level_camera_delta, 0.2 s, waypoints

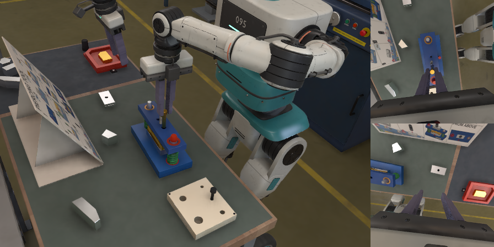R -177 599 1057, 18 98 11, -52 0 86, 61. L -17 614 799, -1 100 -1, 89 1 46, 15. Base. Camera 1634, 4 64 77, 100 -7 0

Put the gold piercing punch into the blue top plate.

R500501500500500500500 L500507500500500501485 B499500500
